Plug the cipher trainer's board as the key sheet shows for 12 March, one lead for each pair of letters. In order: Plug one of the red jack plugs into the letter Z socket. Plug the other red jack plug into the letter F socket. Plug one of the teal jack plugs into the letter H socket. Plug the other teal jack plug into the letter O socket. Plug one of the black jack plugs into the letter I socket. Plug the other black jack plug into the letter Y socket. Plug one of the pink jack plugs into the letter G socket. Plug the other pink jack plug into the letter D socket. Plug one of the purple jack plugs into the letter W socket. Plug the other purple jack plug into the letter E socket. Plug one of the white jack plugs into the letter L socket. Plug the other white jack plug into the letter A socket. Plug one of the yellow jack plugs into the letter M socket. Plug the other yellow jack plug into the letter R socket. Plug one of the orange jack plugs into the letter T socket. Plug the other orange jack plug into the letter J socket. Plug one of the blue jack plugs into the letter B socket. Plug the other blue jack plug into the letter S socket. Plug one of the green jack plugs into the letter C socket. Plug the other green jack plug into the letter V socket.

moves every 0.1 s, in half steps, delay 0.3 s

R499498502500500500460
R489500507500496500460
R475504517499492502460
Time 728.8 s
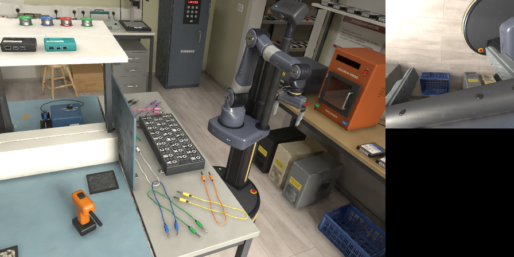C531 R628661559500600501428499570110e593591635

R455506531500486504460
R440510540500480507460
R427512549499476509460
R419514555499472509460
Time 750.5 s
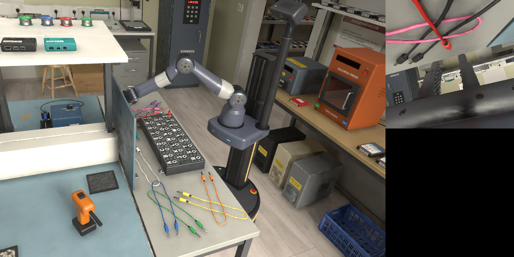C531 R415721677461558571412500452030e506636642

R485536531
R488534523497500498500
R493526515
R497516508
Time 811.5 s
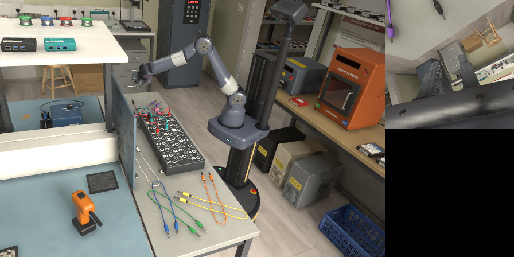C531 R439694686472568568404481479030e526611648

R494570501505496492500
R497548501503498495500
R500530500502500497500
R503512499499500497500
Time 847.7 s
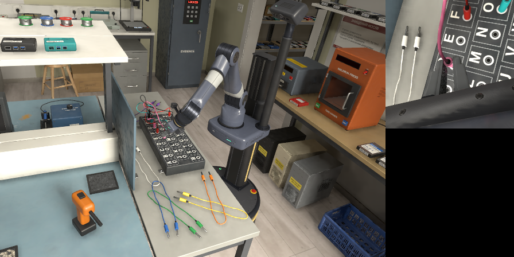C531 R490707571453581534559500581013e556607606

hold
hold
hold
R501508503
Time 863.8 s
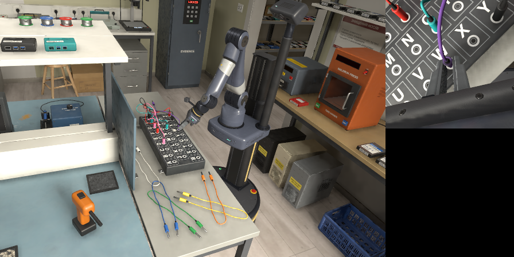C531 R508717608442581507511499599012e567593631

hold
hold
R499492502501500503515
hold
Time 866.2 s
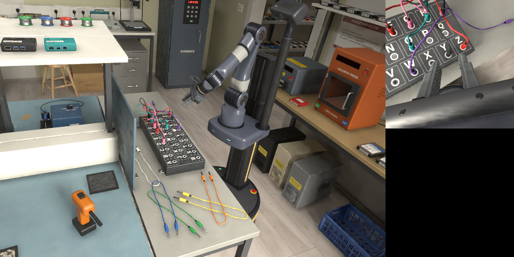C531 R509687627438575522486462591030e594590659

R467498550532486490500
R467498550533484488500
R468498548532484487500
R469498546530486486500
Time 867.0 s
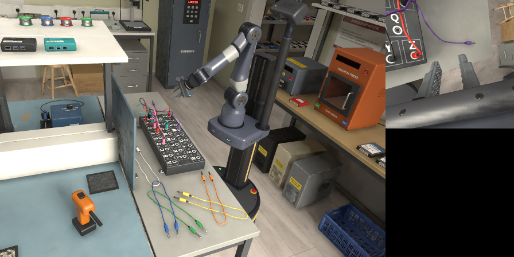C531 R495686649444571543457431558030e586589651

R467498545528484482500
R469500546529484480500
R469502546527484479500
R468502544525484478500
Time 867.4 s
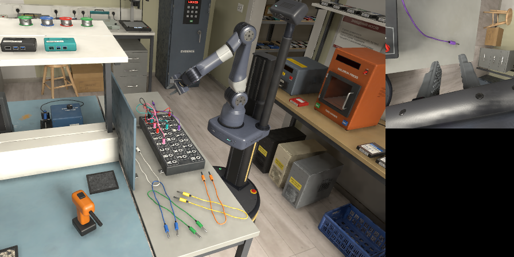C531 R489686658448569550442428540030e579589649

R469504542525484478500
R471508543524484477500
R471512543522484476500
R470516540522484476500
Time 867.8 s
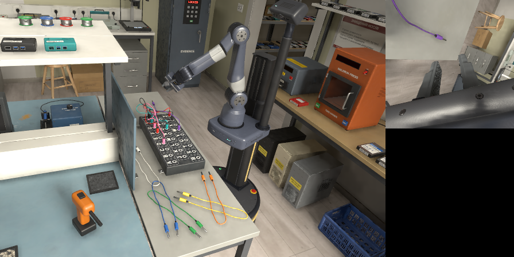C531 R481687669453567558426435515030e571590648

R470520540523484474500
R473524540521484473500
R474530538520484472500
R473538535518486471500
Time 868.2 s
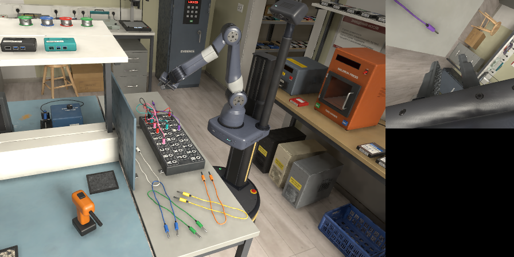C531 R475690678458565564414449495030e561592648

R474548534515486472500
R478562531514486471500
R480574528514488471500
R486578519510490473500
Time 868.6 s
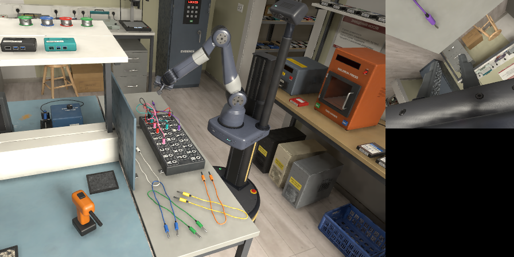C531 R469697687465565568406471480030e549597649

R493576512505494477500
R496560507502496485500
R499540502501498491500
R502522501
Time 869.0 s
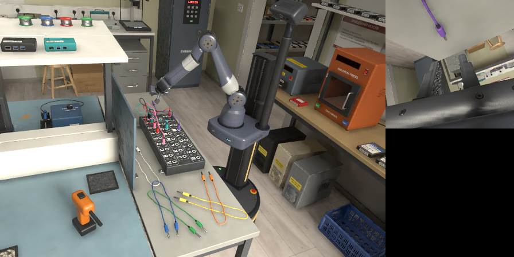C531 R465713692474566570405494470030e533605650

hold
R500498500500500500500
R501498498
R502502501502500501500
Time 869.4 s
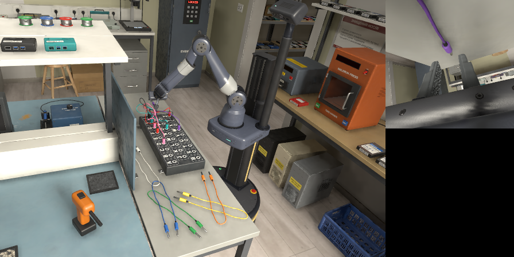C531 R465721693477567570405500469030e526611651

R499514513510500504500
R494526525517500506500
R493532526516498505500
R493530522510498504500
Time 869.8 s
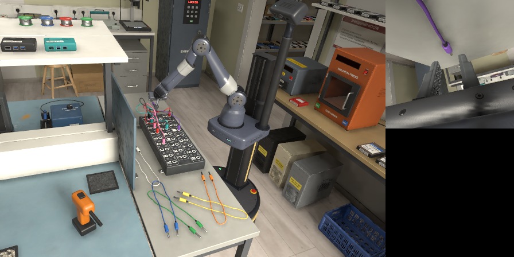C531 R465722693477566571405500469030e525612651

R495522516505500503500
R498516511
R501510506
hold
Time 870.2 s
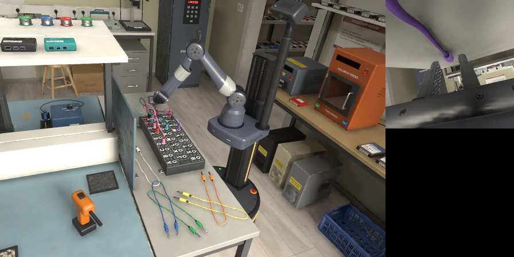C531 R463729698474558577405500468030e518619651

R500502500500500500470
hold
hold
hold
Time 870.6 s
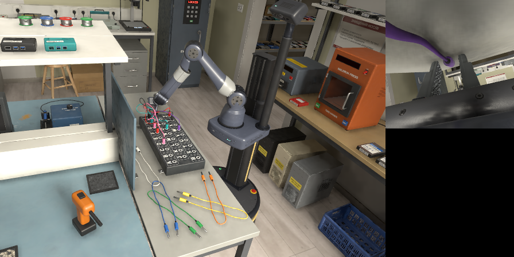C531 R463730699474557578405500468030e516621652

hold
hold
R500498500
R500484500498500503500
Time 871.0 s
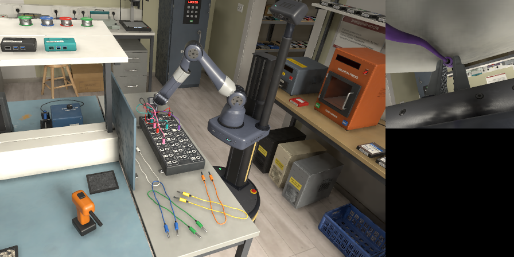C531 R463730699474557578405500469012e516621652

R503462499499500506500
R508438498500500512500
R512420496498502518500
R522408490493506522500
R532404487491508525500
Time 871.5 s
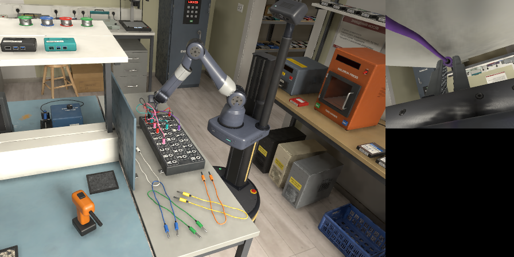C531 R463725699472557577405497469012e519618652

R544408483489510529500
R550418480486512529500
R554434477484512530500
R556446474481514531500
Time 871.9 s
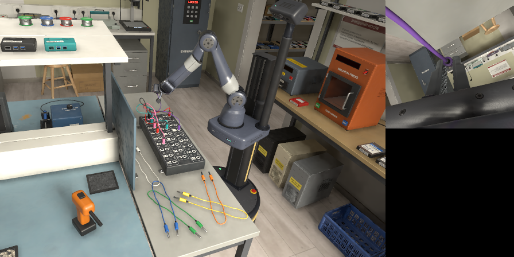C531 R469705697466555576406478473012e534605651

R557456472480514528500
R556464471479512527500
R557472469478512528500
R557478469476512527500
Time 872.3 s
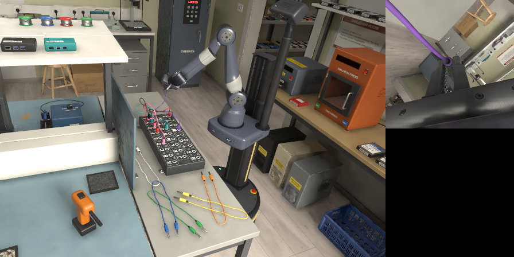C531 R480692691460555573412455486012e555594650

R554482466477510526500
R551486463475510525500
R547490463475510525500
R543494461474508524500
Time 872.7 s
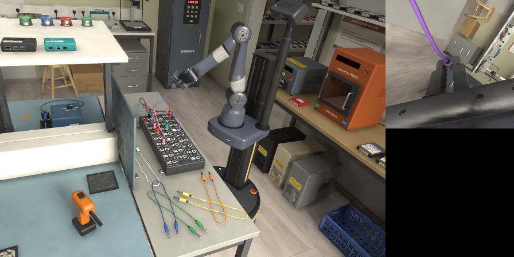C531 R491686685455558568421438500012e574590650

R540496459471506524500
R536498457471506524500
R531500454470504521500
R528502451470504519500
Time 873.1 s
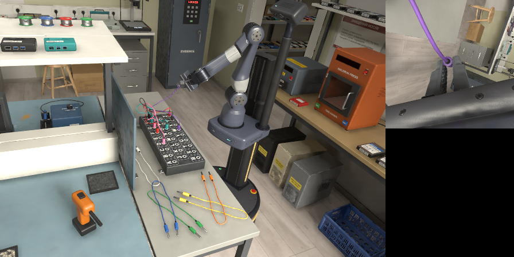C531 R502684675447560560437425520012e591589652

R523502448468504518500
R518502445466502517500
R513502442466502517500
R509502437465502514500
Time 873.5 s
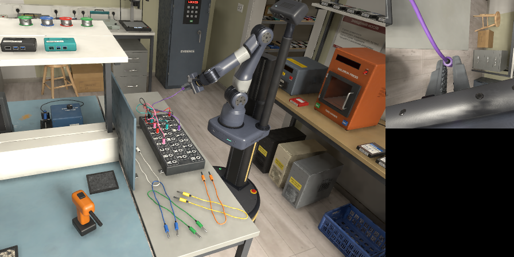C531 R508684666439562550450422537012e604591657

R502502433465504511500
R497500430464504508500
R493502425465506504500
R487504419463508503500
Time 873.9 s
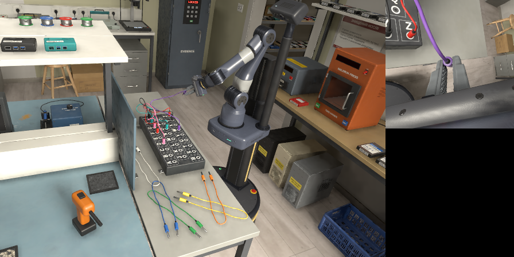C531 R511684651431565534462429560012e609593664

R479504416464510501500
R476504414465514499500
R471506414467516496500
R467508413467518496500
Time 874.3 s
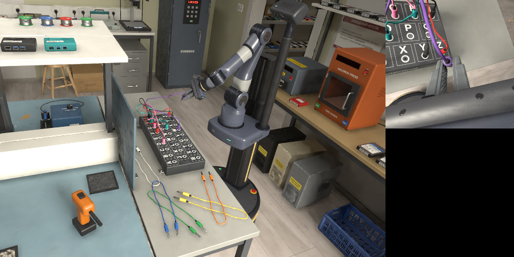C531 R510684637430568522469443576012e603592665

R462512413469518497500
R461514415469520497500
R460518414470522495500
R458522413470522495500
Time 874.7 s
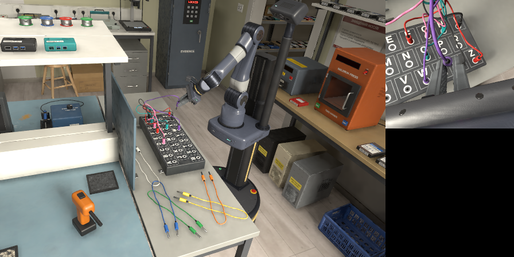C531 R502686616433573512481468593012e590589656

R457530414473522495500
R460538421475522494500
R464548433481520493500
R474552451488516493500
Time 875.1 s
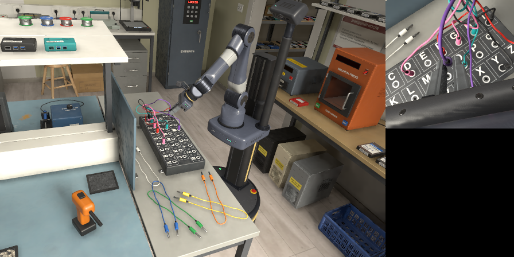C531 R493691597437577506496489599012e576590641

R485548472497508493500
R494536487500502496500
R499520497
hold
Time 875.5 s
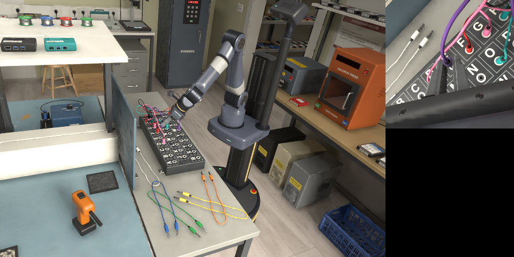C531 R485701584441581506510501599012e563595627

hold
hold
R498504503501500498500
R498510503
R498512503
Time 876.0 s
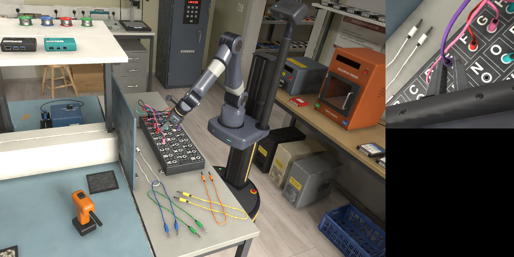C531 R485705583443582506511500599012e560597623

R501512503
R499512502
R499514502
R501514503
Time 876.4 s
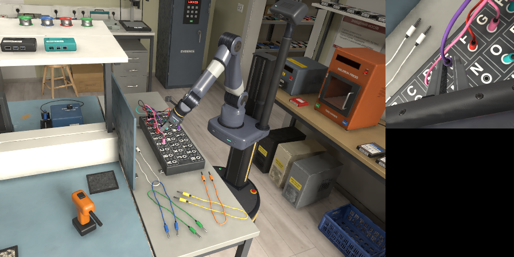C531 R485707583443582506511500599012e559598622

R501514503
R500510500
hold
hold
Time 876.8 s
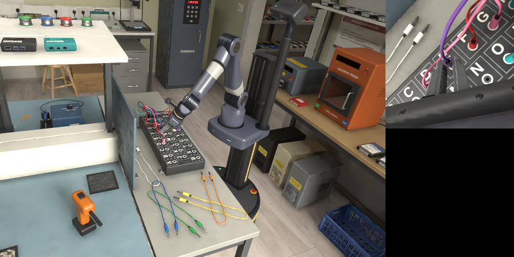C531 R485710583443582506511500599012e557599621

R499510502500500500500
R501518503
R501524503
R501524503501500498500
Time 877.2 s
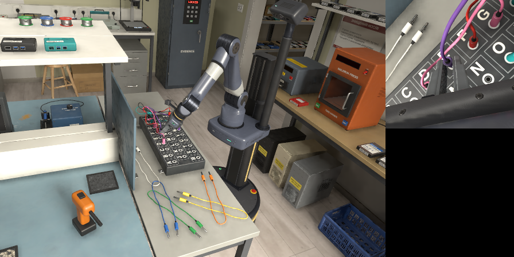C531 R485711583443582506511500599012e557599620

R499526502
R499530502
R501524503
R499520502
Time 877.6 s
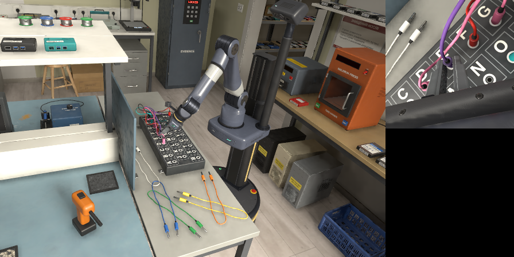C531 R485714583442581507511499599013e555601618

hold
R499516502
R499508502
R499502502
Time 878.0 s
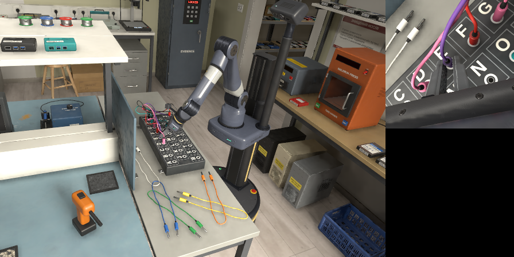C531 R485717583442581507511499599013e554602617

R499498502
R499494502
hold
hold
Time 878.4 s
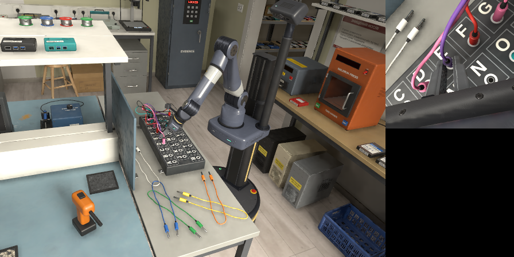C531 R485717583442581507511499599013e554602617

R499494502500500500514
hold
hold
hold
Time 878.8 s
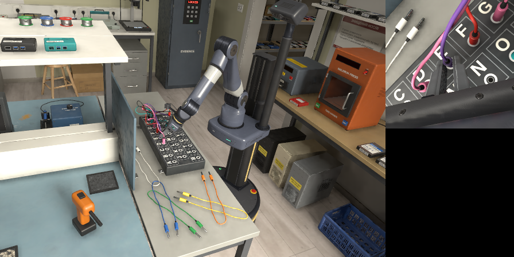C531 R485717583443582507511499599013e554602617

R503498502
R513486501
R526472500
R537452497
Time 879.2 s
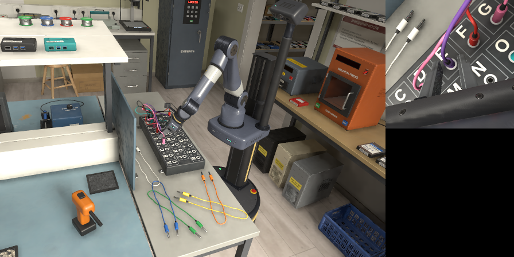C531 R485716583443582507511499599027e554601618

R544436497500500500503
R549424497
R549420500
R534442509510490499500
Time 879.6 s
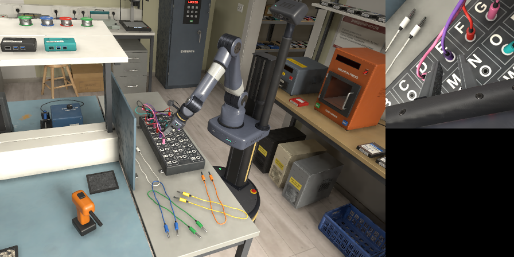C531 R488712583443582507511499599027e560598621

R516472519519480500500
R505488526524476499500
R504490528526474500503
R504490528526474500500
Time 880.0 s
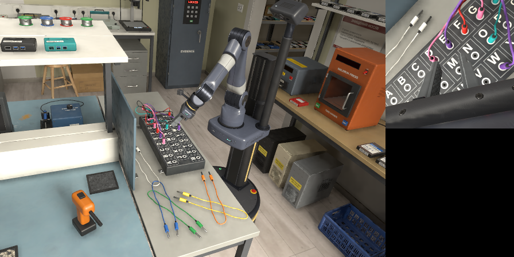C531 R499695583443582508507496600030e571592631

R503490530527474498500
R501490529525474497500
R501490529525474497500
R501490529527476498500
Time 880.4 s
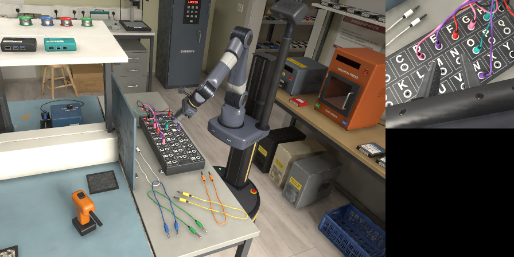C531 R500692588442581512488477597033e574591634

R499490528527476498500
R498490527527476498500
R496488528528476496500
R494488529526476495500
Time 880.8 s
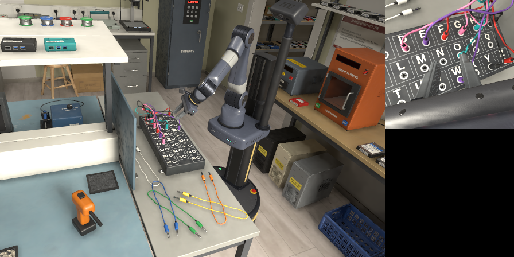C531 R501690594441579516469460586033e575591637

R492488528526476495500
R490490527529478495500
R489490526529478495500
R485488524528478494500
